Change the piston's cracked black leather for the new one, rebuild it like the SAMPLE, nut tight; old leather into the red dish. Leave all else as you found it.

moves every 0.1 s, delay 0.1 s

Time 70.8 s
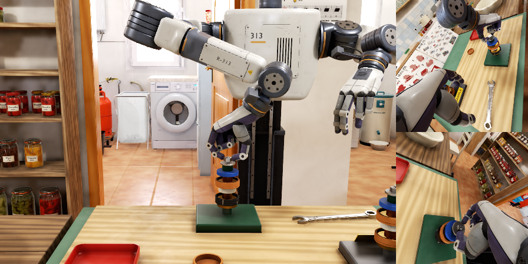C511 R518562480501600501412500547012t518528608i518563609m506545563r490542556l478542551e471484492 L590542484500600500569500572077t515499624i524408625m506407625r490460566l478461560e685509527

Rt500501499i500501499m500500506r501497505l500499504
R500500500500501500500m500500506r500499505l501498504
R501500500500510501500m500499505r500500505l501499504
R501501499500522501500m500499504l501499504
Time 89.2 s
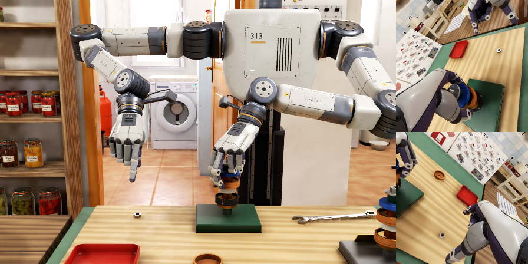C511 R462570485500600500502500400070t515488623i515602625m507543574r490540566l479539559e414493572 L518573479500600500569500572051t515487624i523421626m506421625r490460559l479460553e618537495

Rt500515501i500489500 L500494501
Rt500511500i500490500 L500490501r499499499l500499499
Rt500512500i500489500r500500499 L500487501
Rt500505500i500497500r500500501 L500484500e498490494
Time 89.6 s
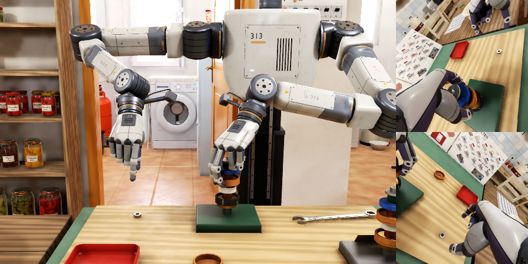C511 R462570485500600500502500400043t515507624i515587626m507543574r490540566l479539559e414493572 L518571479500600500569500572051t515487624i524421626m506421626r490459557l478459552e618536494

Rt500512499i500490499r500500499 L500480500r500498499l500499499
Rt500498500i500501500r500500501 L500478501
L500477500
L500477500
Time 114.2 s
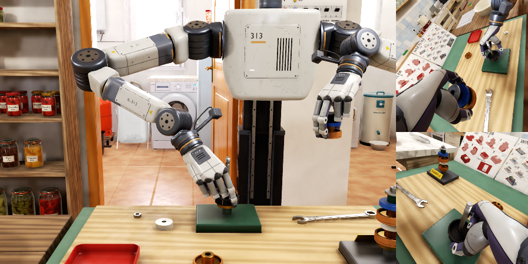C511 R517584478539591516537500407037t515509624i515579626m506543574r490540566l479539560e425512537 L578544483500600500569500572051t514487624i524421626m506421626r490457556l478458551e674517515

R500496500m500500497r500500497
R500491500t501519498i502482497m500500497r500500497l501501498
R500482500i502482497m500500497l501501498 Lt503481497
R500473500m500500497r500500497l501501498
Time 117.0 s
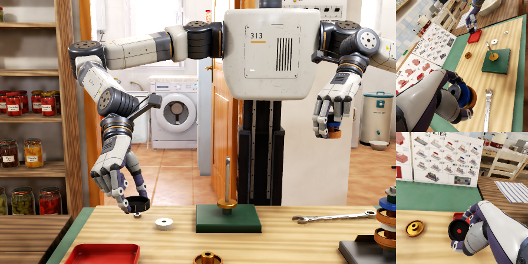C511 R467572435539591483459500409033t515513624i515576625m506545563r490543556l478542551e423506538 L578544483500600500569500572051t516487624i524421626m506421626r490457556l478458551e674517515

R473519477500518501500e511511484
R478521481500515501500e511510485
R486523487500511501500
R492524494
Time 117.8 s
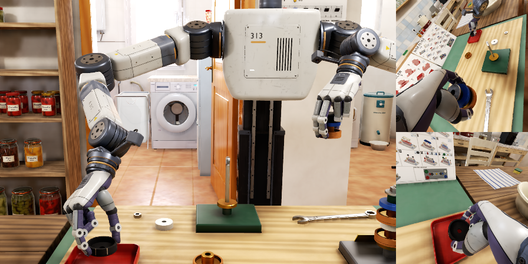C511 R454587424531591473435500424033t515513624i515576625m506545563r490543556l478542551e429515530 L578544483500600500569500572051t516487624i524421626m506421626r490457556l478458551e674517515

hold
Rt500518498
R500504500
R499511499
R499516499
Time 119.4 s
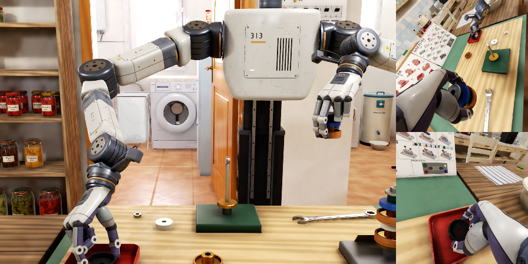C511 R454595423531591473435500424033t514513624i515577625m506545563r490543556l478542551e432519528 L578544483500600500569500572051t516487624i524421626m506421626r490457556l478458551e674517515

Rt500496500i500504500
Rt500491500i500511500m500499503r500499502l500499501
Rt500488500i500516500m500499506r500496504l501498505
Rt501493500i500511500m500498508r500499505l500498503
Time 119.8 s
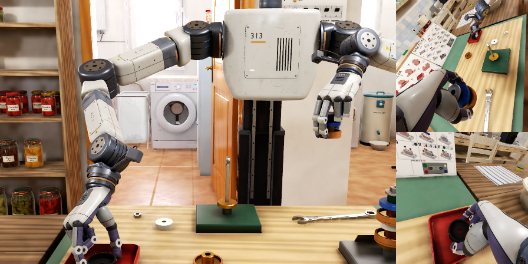C511 R454595423531591473435500424041t514508625i515582626m506545564r490543556l478542551e432519528 L578544483500600500569500572051t516487624i524421626m506421626r490457556l478458551e674517515

Rt501498500i500504500m500499507r500497505l501498505
R500494501i500499500m500500505r500500506l500499504
R500484501500500499500t500501500l501499504
R501475500e493486503
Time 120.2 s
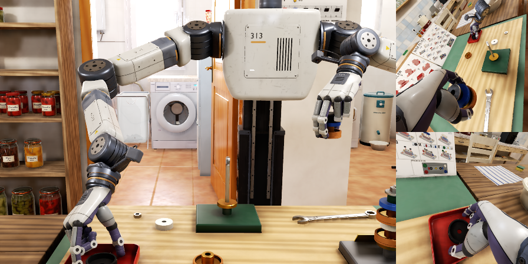C511 R454595423531591473435500424052t515501625i515593626m506543572r490540563l478539557e432519528 L578544483500600500569500572051t516487624i524421626m506421626r490457556l478458551e674517515

R503471500m500500501r500500502e493484502
R510474501500497500500l500500501
R522480501500492500500
R535488501500487500500
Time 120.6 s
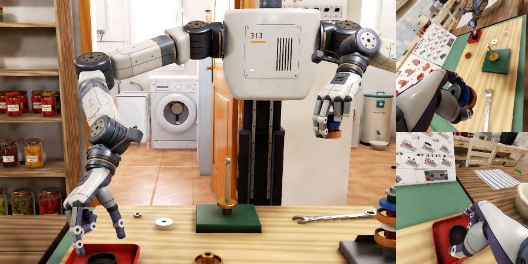C511 R455584423532591473435500424052t515501625i515592626m506544574r490540566l479539559e429513530 L578544484500600500569500572051t516487624i524421626m506421626r490457556l478458551e674517515

R544494501500483500500
R550499502500482500500
R551500502500482500500e509499486
R551500502500482500500e510498485
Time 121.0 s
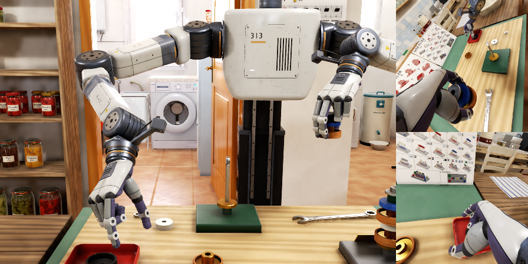C511 R471581424537591480453500412052t515501625i515592626m506543574r490540566l479539560e430513527 L578544483500600500569500572051t516487624i524421626m506421626r490457556l478458551e674517515

R551499501500481500500e512498483
R547502502500483500500e513500484
R539505501500485500500
R529511501500490499500
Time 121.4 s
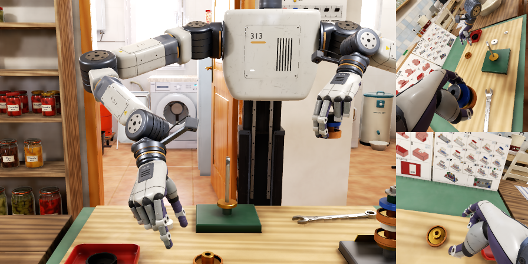C511 R491581425541591489476500403052t515501625i515592626m506543574r490540566l479539560e435512521 L578544483500600500569500572051t516487624i524421626m506421626r490457556l478458551e674517515

R517516500500495499500
R508515501 Lt501481497i498510499m500509498
R503509500
hold
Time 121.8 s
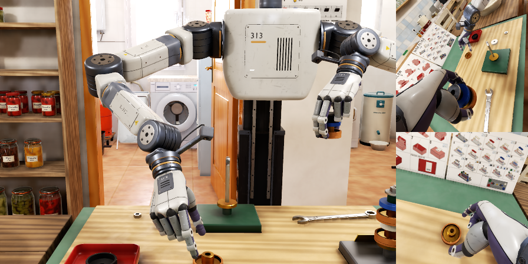C511 R500587425542591494485500401052t515501625i515592626m506543574r490540566l479539560e439515517 L578544483500600500569500572051t516487624i524421626m506421626r490457556l478458551e674517515

hold
hold
R503507500
R506515499
R508519499
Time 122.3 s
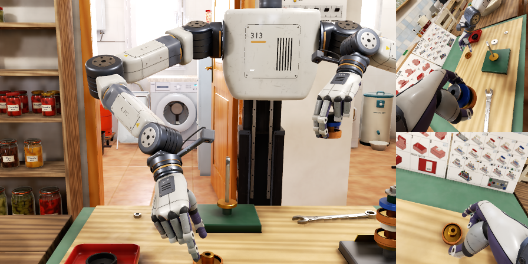C511 R500588425542590493485500401052t515501625i515592626m506543574r490540566l479539560e439516517 L578544484500600500569500572051t516487624i524421626m506421626r490457556l478458551e674517515

R508516499
R506514500500500501500
R506510499
R503506499
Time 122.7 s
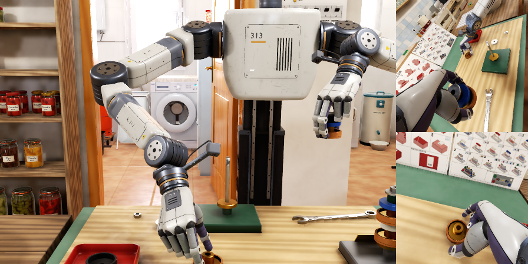C511 R503595425542591494485500401052t515501625i515592626m506543574r490540566l479539560e443520515 L578544483500600500569500572051t516487624i524421626m506421626r490457556l478458551e674517515

hold
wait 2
Rt500504500i500496500
hold
Rt500504500i500496500
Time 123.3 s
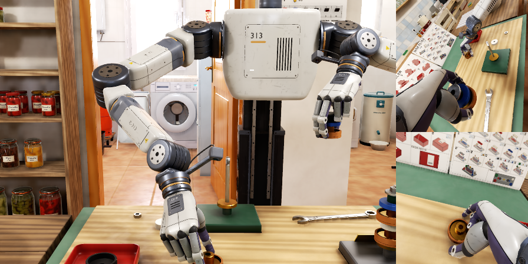C511 R504596424541591493485500401051t515502625i515591626m506543574r490540566l479539560e444522515 L578544483500600500569500572051t516487624i524421626m506421626r490457556l478458551e674517515

Rt500504500i500496500
Rt500504500i500496500 Lt500481497
Rt500504500i500496500
Rt500504500i500496500
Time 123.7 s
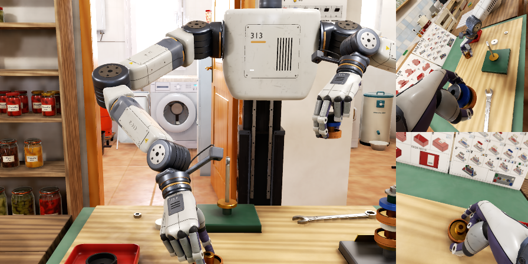C511 R504596424541591493485500401042t515508625i515585626m506543574r490540566l479539560e444522515 L578544483500600500569500572051t515487624i524421626m506421626r490457556l478458551e674517515

Ri500496500
Rt500503500i500495500
Rt500503500i500495500
Rt500499500i500499500
Rt500505500i500495500m500500499r500500499l500500499
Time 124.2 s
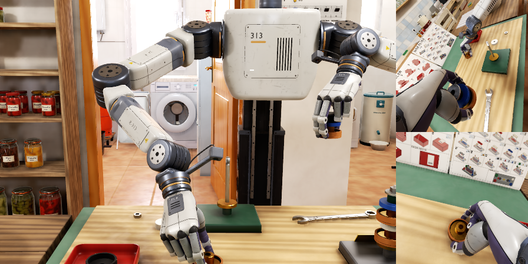C511 R504596424541591493485500401037t515510625i515580626m506543574r490540566l479539560e444522515 L578544483500600500569500572051t515487624i524421626m506421626r490457556l478458551e674517515

Rt501513499i501488499m500500497r500500497l501500497
Rt501518498i501483497
R500497501m500500497r500500497
R500491501t501519497i502482496m500500497r500500497l501501497
R500482500t501519497i502483497m500500497r500500497
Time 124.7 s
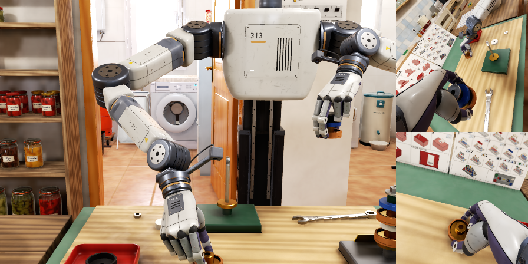C511 R504596425541591494485500401033t515513624i515577625m506544571r490540563l479539557e444522515 L578544483500600500569500572051t515487624i524421626m506421626r490457556l478458551e674517515

R500475500m500500497r500500497e493485499
R501468505500498500500m500500497r500500497l500500498e489480501
R503463514500494500500e484477506
R505462524500489500500m500500497r500501497l500500498e480476512
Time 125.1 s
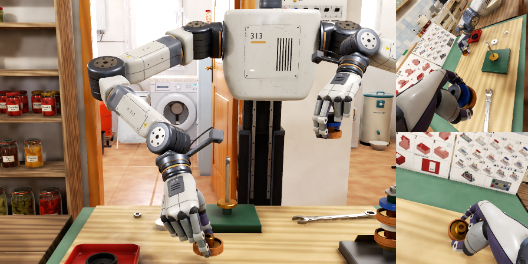C511 R505585426542591494486500401032t515514624i515577625m506544567r491540559l479540554e441516515 L578545483500600500569500572051t515487624i524421626m506421626r490457556l478458551e674517515

R507463532500486500500e479476515
R508465536500485500500e481477515
R509466537501485499500i502483497m500501498r499501499l500501499
R509466537501484499500
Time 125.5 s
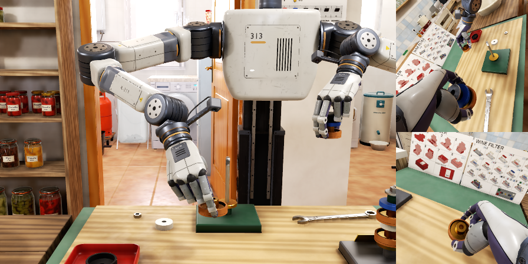C511 R507571438542591501504499400032t515514624i515577625m506544564r491541557l479540552e433507521 L578544483500600500569500572051t515487624i524421626m506421626r490457556l478458551e674517515

R509466537500484500500
R509467537500484500500r500501499l500501499
R509468537501484500500
R509473535501487500500
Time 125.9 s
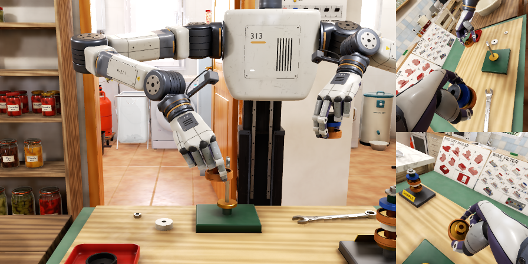C511 R511558453541591510525500403033t514513624i516577625m506545563r490542556l478541551e427500528 L578544483500600500569500572051t515487624i524421626m506421626r490457556l478458551e674517515

R509480533500491500500
R508488532500495499500
R507494531e493496514
R507498531501499500500e494497512
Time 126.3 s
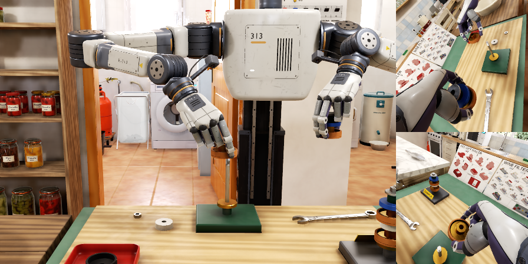C511 R514551466539591514536499407034t514513624i516578625m506545563r490542556l478542551e423497534 L578544483500600500569500572051t515487624i524421626m506421626r490457556l478458551e674517515

R507499529e494497511
R505502524
R503506514
R502509507 Lt502481497
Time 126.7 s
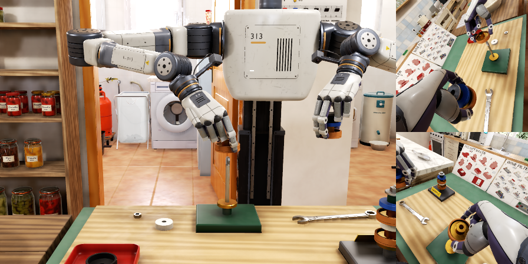C511 R517552477539591515536500407034t514512624i516578625m506545563r490542556l478542551e421496539 L578544483500600500569500572051t515487624i524421626m506421626r490457556l478458551e674517515

Rt503519498r500501500
R500501501
hold
hold
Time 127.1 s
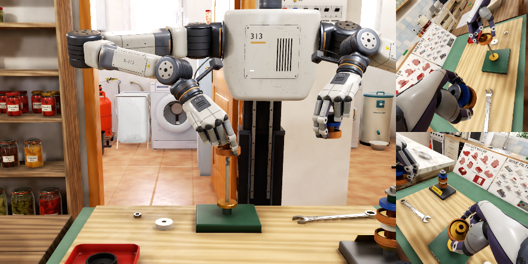C511 R517554478539591515536500407035t515512624i516578625m506545563r490543556l478542551e421497539 L578544483500600500569500572051t515487624i524421626m506421626r490457556l478458551e674517515

R500500501
R500502501
R500504501
R500505501
R500505501
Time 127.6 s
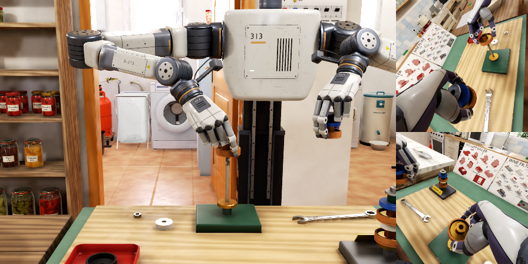C511 R517554478539591516536500407035t516512624i516578625m506545563r490543556l478542551e421498539 L578544483500600500569500572051t515487624i524421626m506421626r490457556l478458551e674517515

R500505500
R500505500
R500505500
R500505500
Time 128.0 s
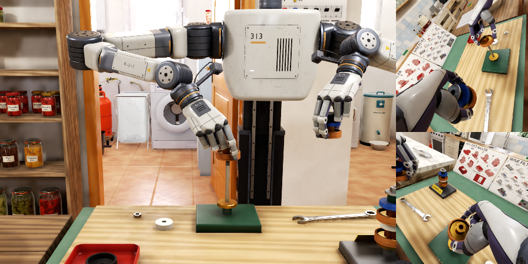C511 R517557478539591515536500407035t516512624i516578625m506545563r490543556l478542551e421499539 L578544483500600500569500572051t515487624i524421626m506421626r490457556l478458551e674517515

R500505500
R500504500
hold
hold
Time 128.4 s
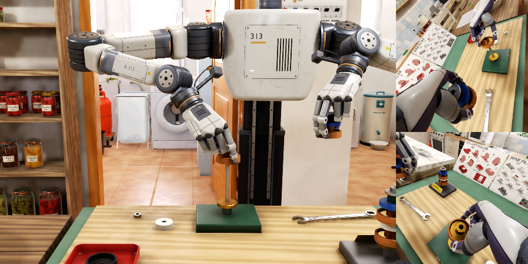C511 R517559478539591516536500407035t516512624i516578625m506545563r490543556l478542551e421499539 L578544483500600500569500572051t515487624i524421626m506421626r490457556l478458551e674517515

hold
R500510501
R500522501
R500531500
R500532500
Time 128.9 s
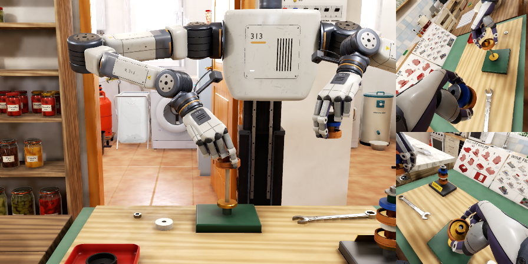C511 R517563478539591516536500407035t516512624i516578625m506545563r490543556l478542551e422501538 L578544484500600500569500572051t515487624i524421626m506421626r490457556l478458551e674517515

R499533500
R499532500
R500528500e504511496
R500524500e503507496
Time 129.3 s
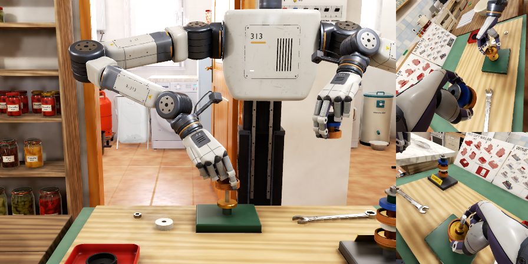C511 R517576478539591516536500407035t516512624i516578625m506545563r490543556l478542551e423507537 L578544483500600500569500572051t515487624i524421626m506421626r490457556l478458551e674517515

R500517500e503506497
R500511500
R500505500
Rt500519497
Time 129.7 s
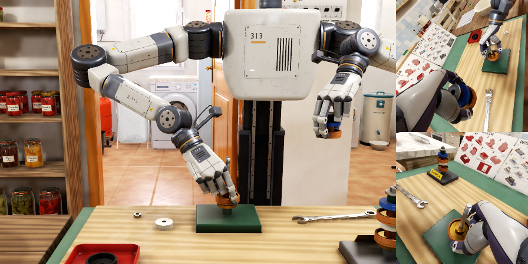C511 R517584478539591516536500407035t516512624i516578625m506545563r490543556l478542551e425510535 L578544483500600500569500572051t515487624i524421626m506421626r490457556l478458551e674517515

hold
R500500500
hold
Rt501510499i501491499
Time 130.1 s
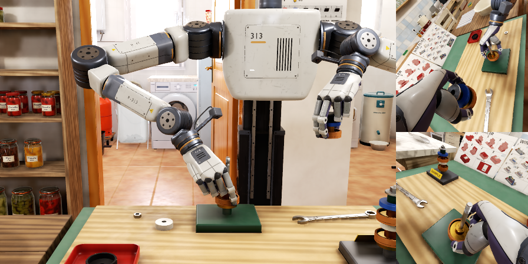C511 R517584478539591515536500407036t515511624i516580626m506545563r490543556l478542551e425510535 L578544484500600500569500572051t515487624i524421626m506421626r490457556l478458551e674517515

Rt501500500i500500501
Rt500498500i500502500
Rt500496500i500504500
Rt500490500i500511499m500499503r500499502l500499501
Rt500490500i500512500m500500506r500500504l500498505
Rt500494500i499508500m500500506r500499504l500499504
Rm500500506r500498506l501498504
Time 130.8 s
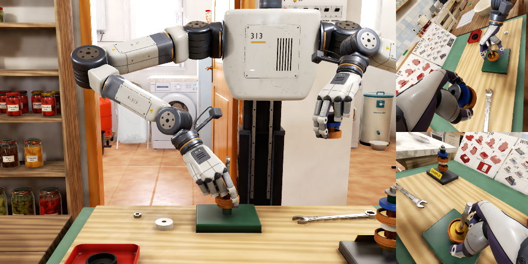C511 R517584478539591515536500407051t515502624i516591626m506544567r490542559l478540553e425510535 L578544483500600500569500572051t515487624i524421626m506421626r490457556l478458551e674517515

R498495500m500500505r500498505l501499504
R494487498t500501500m500499504r500499504l501499504
R487480495m500500503
R481479492r500500502
